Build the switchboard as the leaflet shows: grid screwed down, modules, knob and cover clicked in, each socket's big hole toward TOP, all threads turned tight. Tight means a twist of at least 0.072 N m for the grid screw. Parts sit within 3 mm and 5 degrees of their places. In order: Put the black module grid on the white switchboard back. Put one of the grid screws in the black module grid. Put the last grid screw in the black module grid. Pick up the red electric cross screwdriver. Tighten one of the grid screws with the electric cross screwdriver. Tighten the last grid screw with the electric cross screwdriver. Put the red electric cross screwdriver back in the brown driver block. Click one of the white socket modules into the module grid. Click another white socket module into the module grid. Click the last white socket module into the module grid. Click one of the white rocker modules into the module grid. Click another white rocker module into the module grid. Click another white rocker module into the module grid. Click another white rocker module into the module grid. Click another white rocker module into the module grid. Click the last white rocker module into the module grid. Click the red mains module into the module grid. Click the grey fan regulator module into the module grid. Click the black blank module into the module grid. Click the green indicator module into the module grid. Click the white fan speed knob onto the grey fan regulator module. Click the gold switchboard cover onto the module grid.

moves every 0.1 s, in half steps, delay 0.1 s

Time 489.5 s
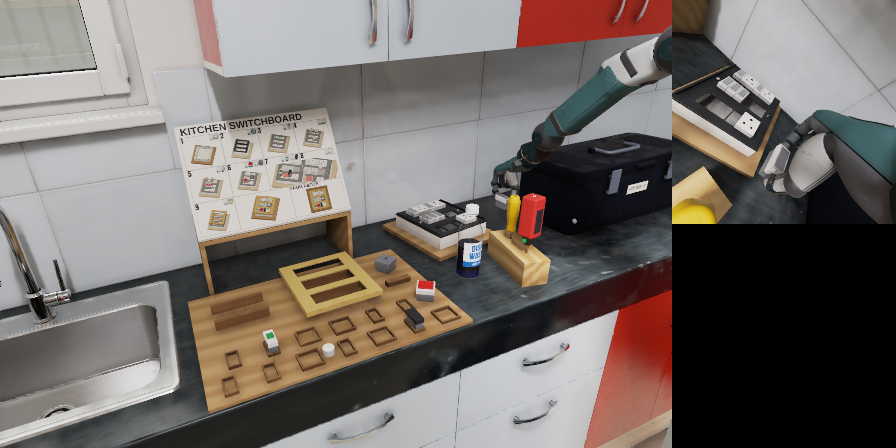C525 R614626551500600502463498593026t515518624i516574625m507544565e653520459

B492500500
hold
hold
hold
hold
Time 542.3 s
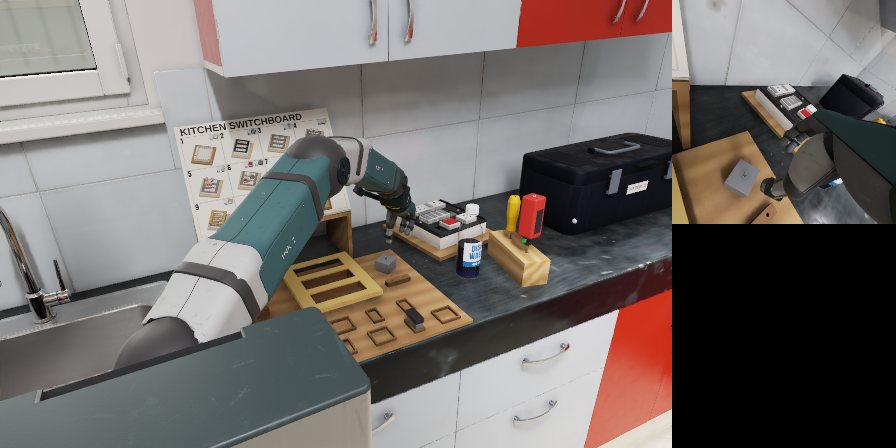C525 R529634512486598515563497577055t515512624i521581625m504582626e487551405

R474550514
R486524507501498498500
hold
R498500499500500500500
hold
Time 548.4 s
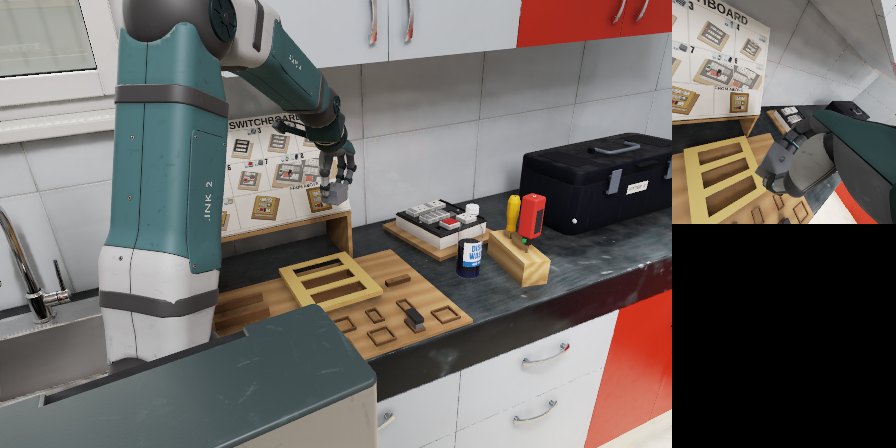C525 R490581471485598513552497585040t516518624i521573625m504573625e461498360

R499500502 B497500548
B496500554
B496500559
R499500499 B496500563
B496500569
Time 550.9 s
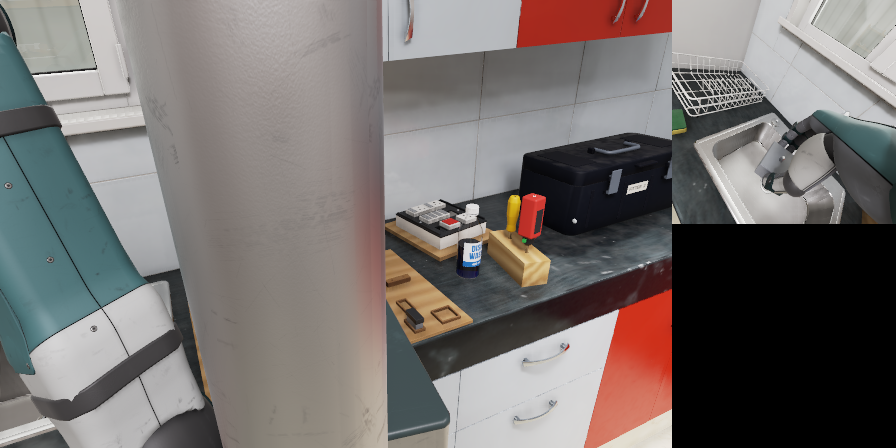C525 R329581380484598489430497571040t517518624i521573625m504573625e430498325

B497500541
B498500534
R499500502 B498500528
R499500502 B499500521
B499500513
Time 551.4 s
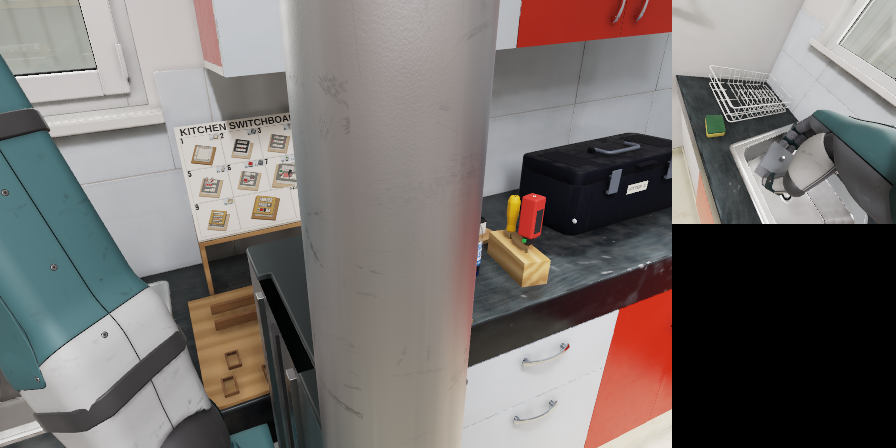C525 R322581359486598486420497560040t517518624i521573625m504573625e430498319

R502498501 B500500506
Rt499514498m500494499
hold
hold
R500500500
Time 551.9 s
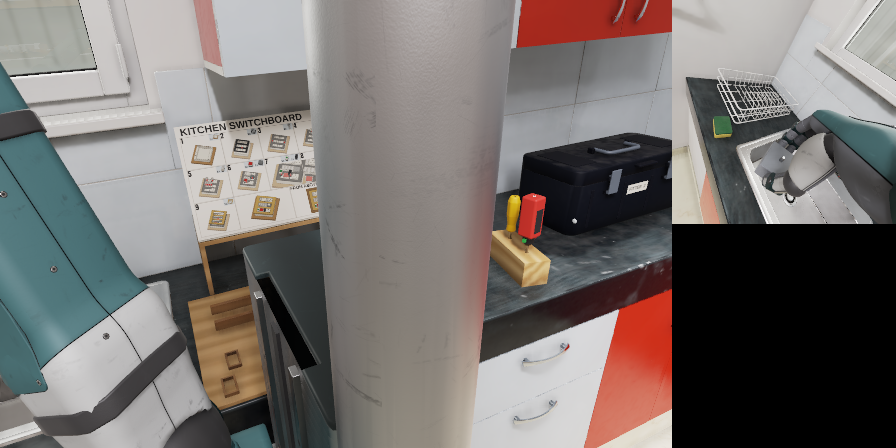C525 R321581356486598486419497558040t516518624i521574625m504573626e430498319

hold
hold
hold
B498500500
B494500500
B490500501
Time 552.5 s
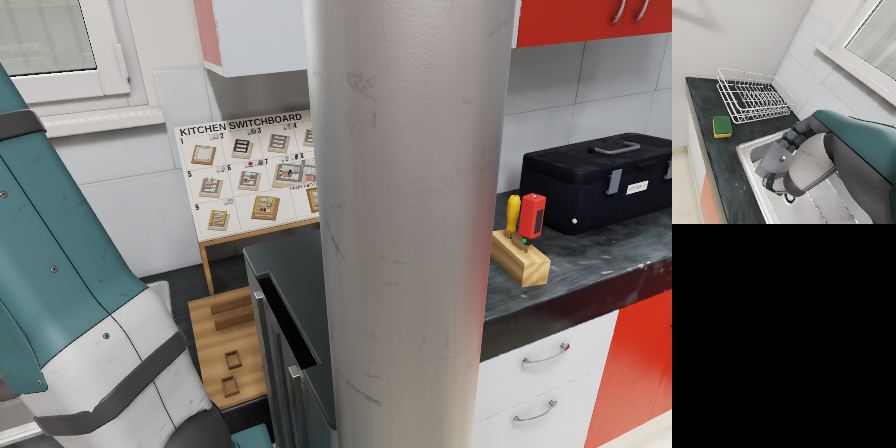C525 R322581356486598486419497558040t516518624i521574625m504573626e431498319

B485500501
B480500501
B475500500
B470500501
B466500501
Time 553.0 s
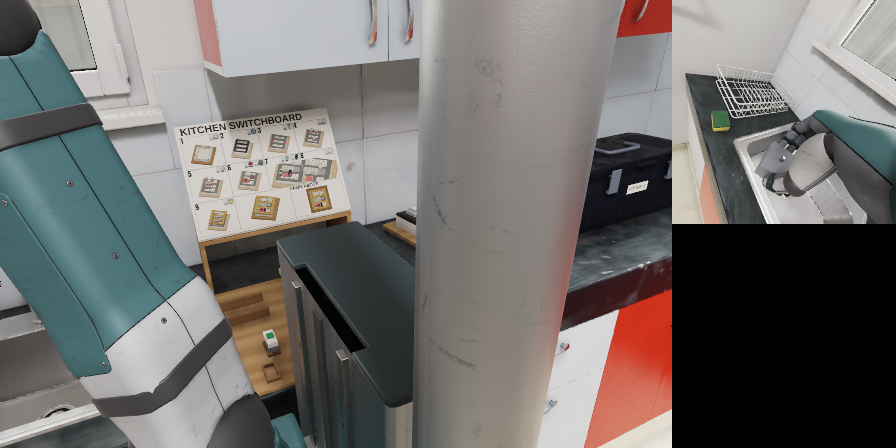C525 R331581359486598486419497558040t516518624i521574625m504573626e438498322

B462500501
B457500501
B453500502
B450500502
B446500503
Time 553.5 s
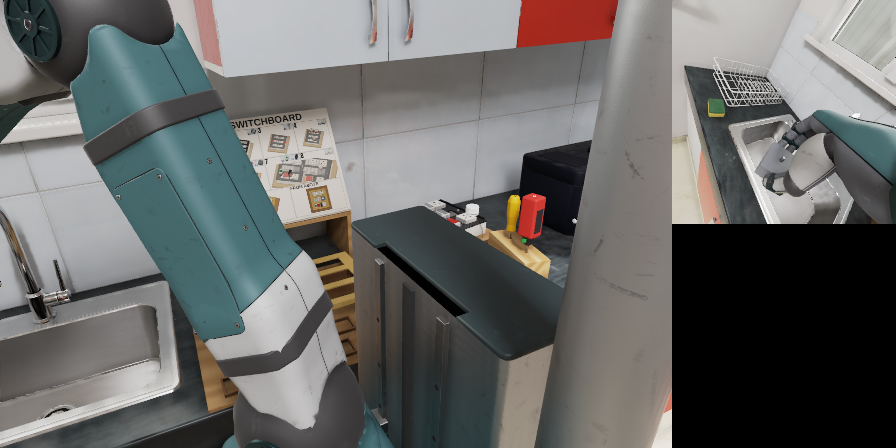C525 R351581367486598486418497558040t516518624i521574625m504573626e458498330

B442500503
B439500503
B436500502
B434500503
B431500503
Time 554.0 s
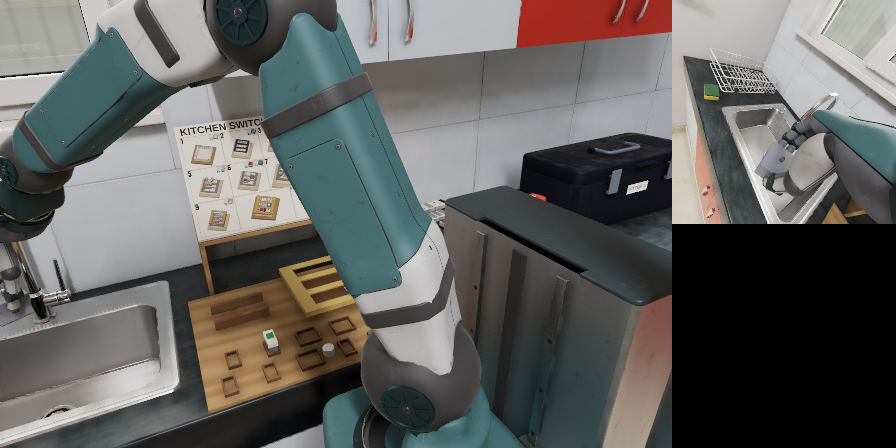C525 R379581379486598486418497557040t516518624i521574625m504573626e486498342

B429500503
B427500503
B426500503
B425500504
B423500504
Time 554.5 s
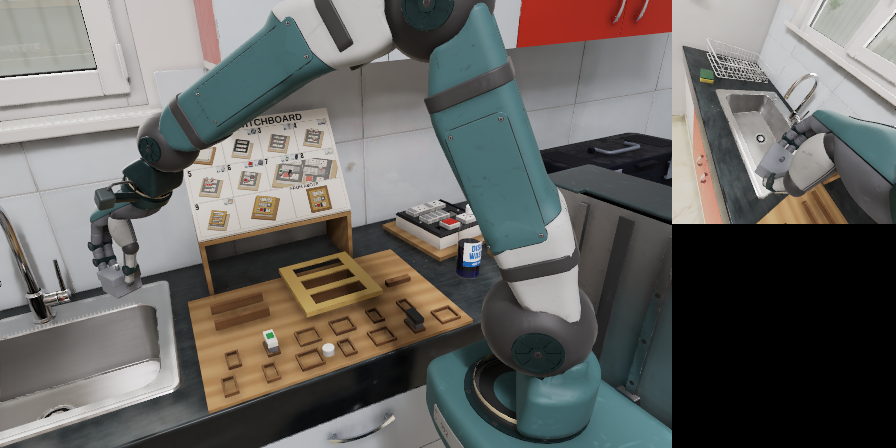C525 R414581393486598486417497556040t516518624i521574625m504573626e520498357

B423499504
B422500503
B423500502
B422500502
B423500504
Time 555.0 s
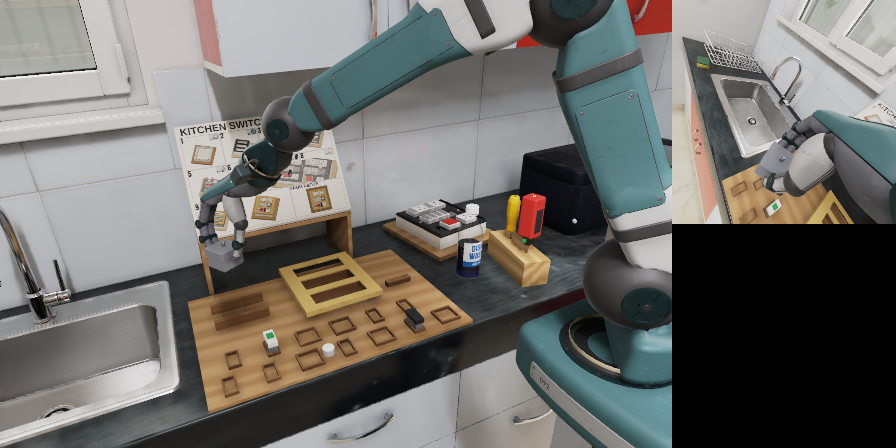C525 R450581408486598486417497555040t516518624i521574625m504573626e557498374

B424500503
Rt501514498m500493498 B425500503
B427500503
B429499503
B431499504
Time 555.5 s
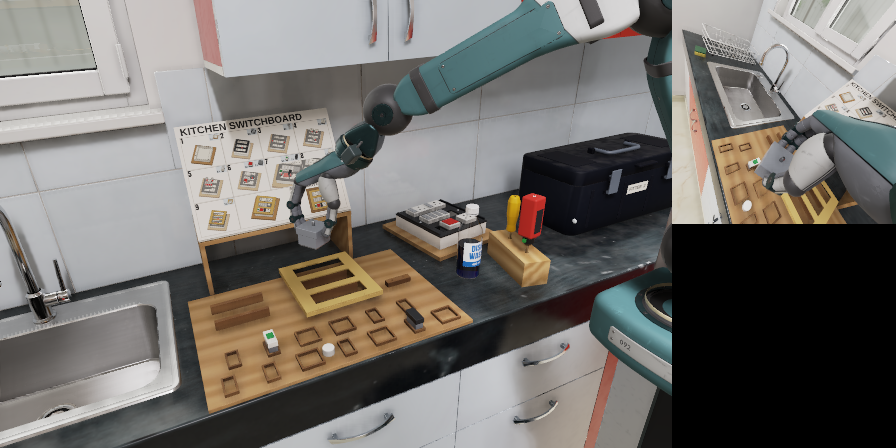C525 R486581424486598485416497554040t516518625i521574625m504573626e593498390

B432500502
B435500500
B438500502
B442500503
B445500502
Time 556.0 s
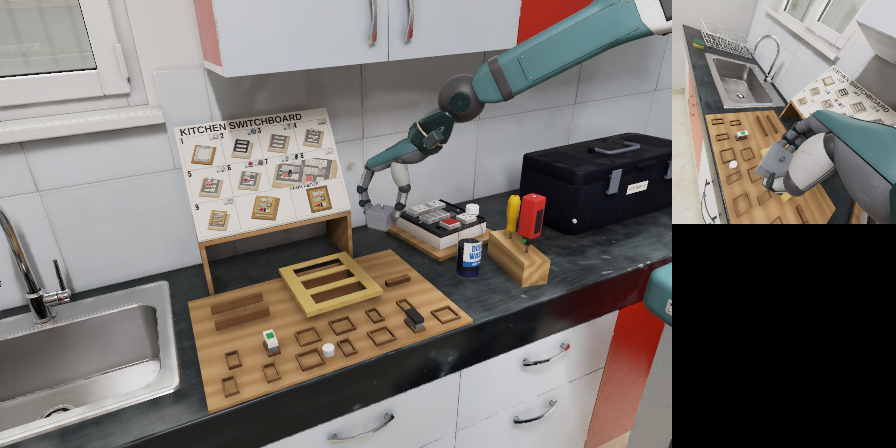C525 R517581438487598485416497554040t516518625i521574625m504573626e625498405

B449500502
B452500503
B457500502
B460500502
B465500501
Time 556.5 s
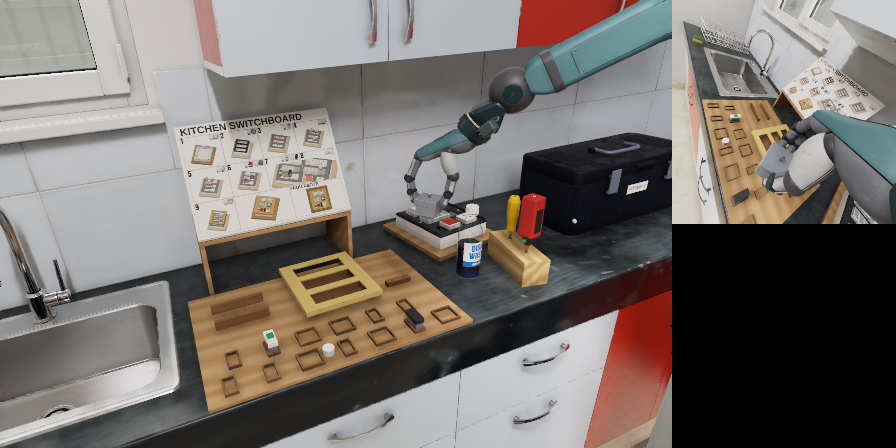C525 R540581448487598485415496553040t516518625i521574625m504573626e648498417

B469500501
B474500501
B479500501
B484500501
B488500500
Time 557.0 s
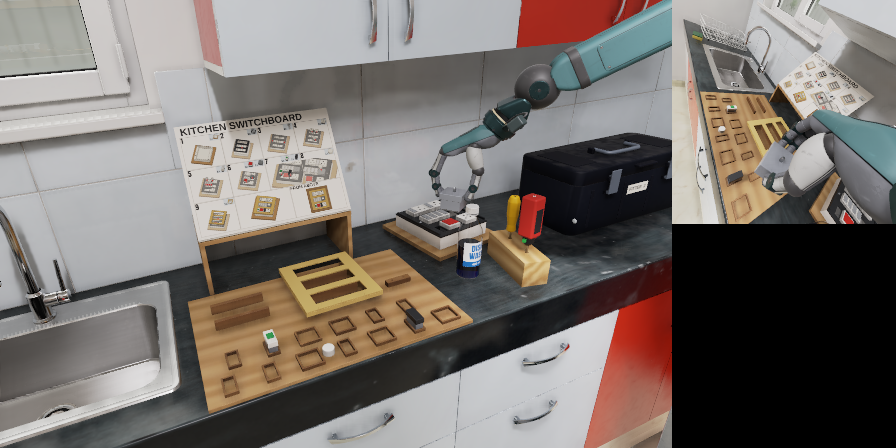C525 R552581454487598485415496553040t516518625i521574625m504573626e662498424

B492500500
hold
hold
B499500500
B498500500
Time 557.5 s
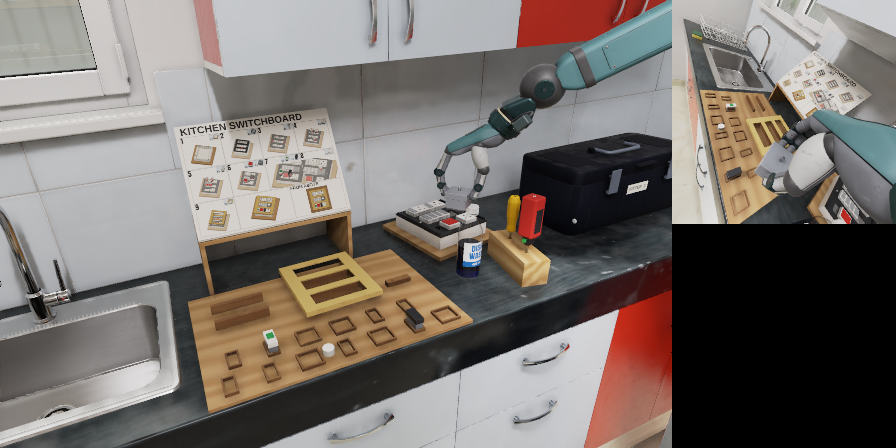C525 R554581455487598485415497553040t516518625i521574625m504573626e665498425

B497500500
B496500500
B494500500
B494500500
B493500500
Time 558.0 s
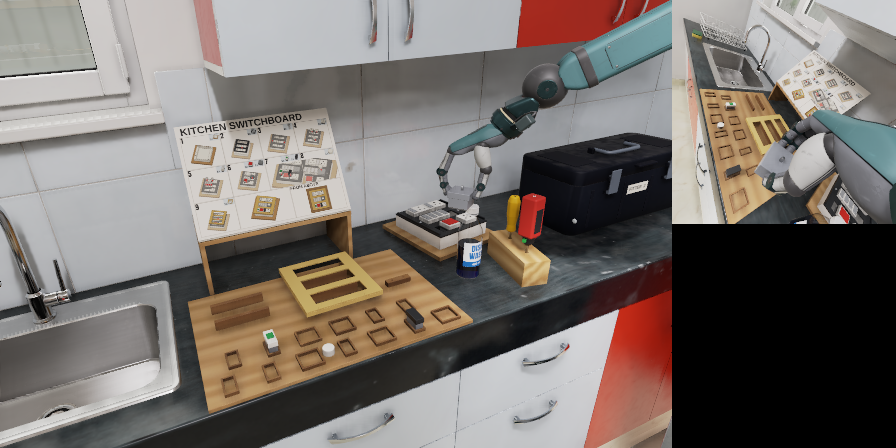C525 R556581456487598485415497553040t516518625i521574625m504573626e667498426

B492500500
B491500501
B491500501
B491500501
B490500500
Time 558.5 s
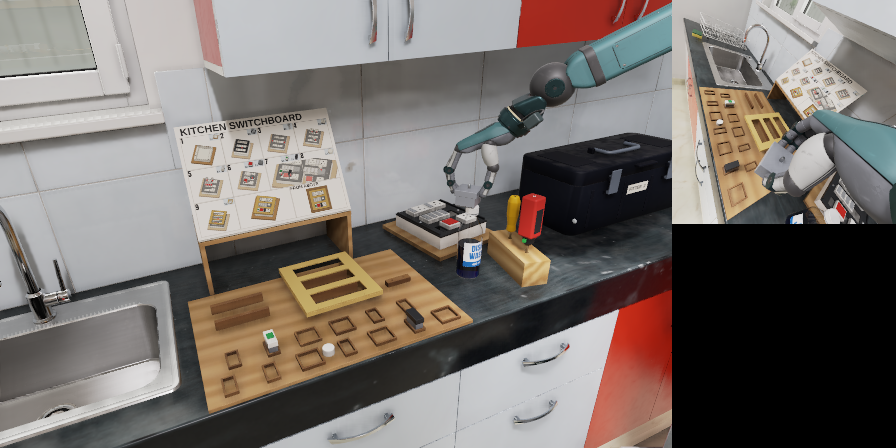C525 R560581457487598485415497552040t516518625i521574625m504573626e671498428

B490500500
B489500500
B489500501
B489500501
B489500500
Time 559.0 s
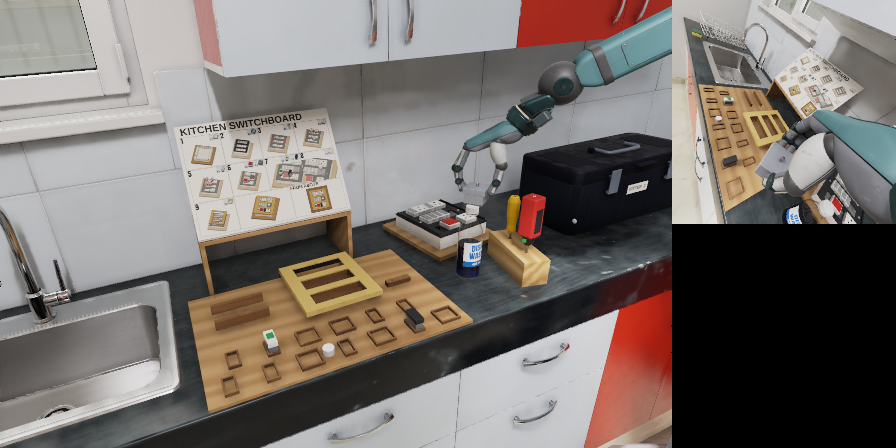C525 R565581460487598485415497552040t516518625i521574625m504573626e676498430

B489500500
B489500500
B489500501
B489500501
B490500501
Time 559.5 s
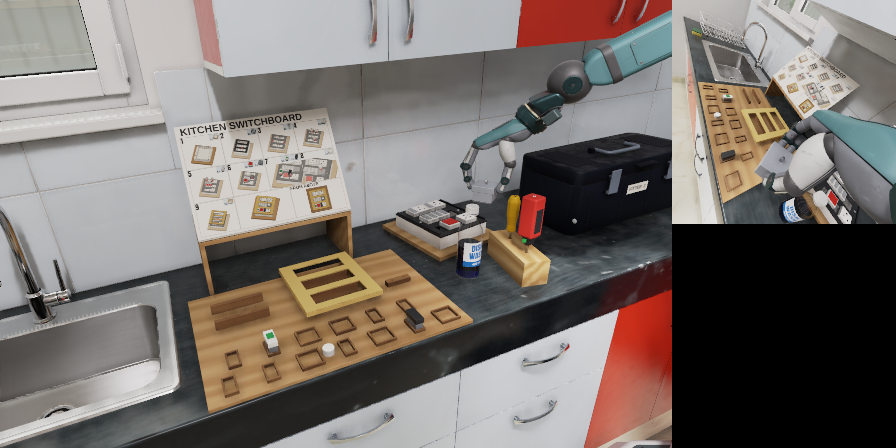C525 R570581462487598485415497552040t516518625i521574625m504573626e681498433

B491500500
B491500500
B491500500
B492500500
B493500500
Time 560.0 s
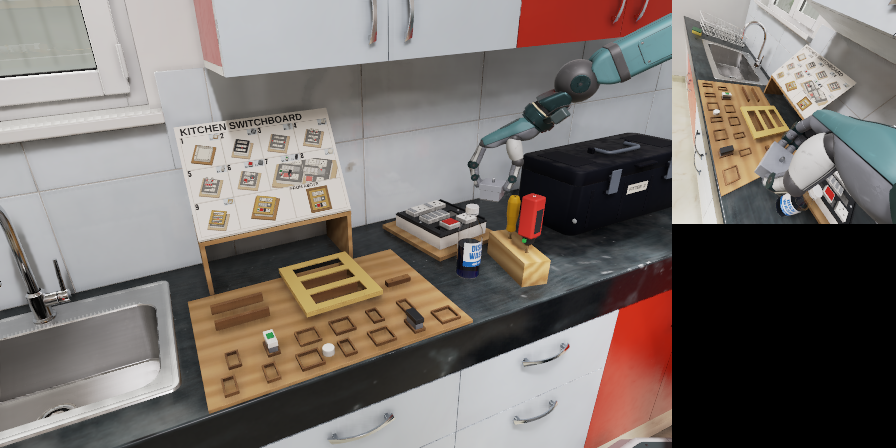C525 R574581464487598485415497552040t516518625i521574625m504573626e685498435

B493500500
B494500500
B495500500
B496500500
hold
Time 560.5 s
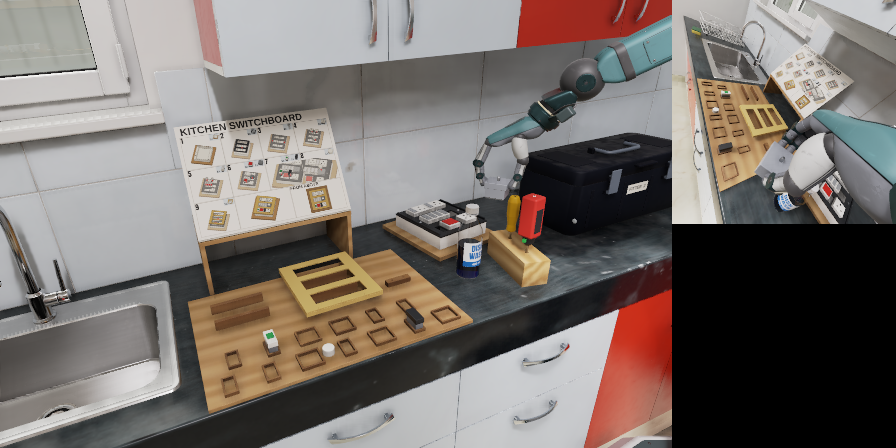C525 R577581466487598485415497552040t516518625i521574625m504573626e688498437

B498500501
hold
hold
hold
hold
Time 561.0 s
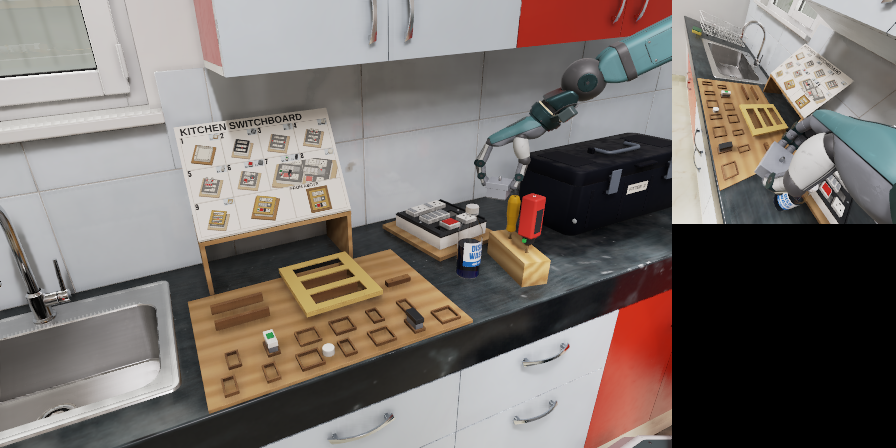C525 R578581466487598485415497552040t516518625i521574625m504573626e689498437

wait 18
Rt500514498
hold
hold
B500500496
B500500484
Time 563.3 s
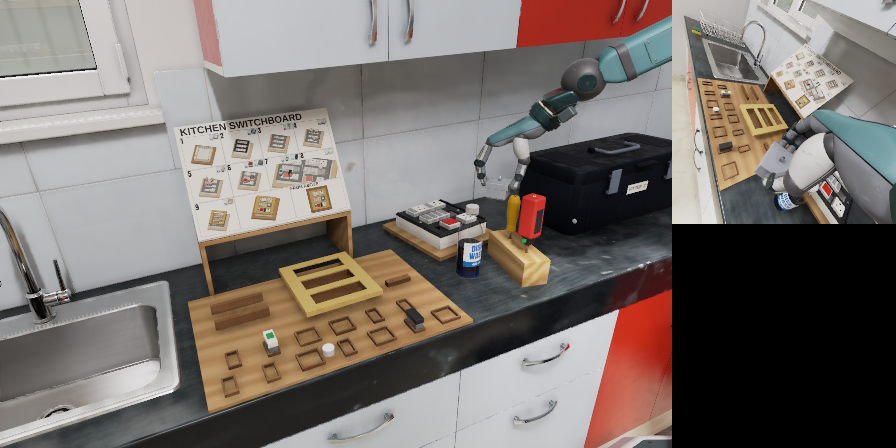C525 R578581466487598485415497552040t516518625i521573625m504573626e689498437

B500500467
R500500503 B500500451
R501500503 B500500439
B500500431
B500500429
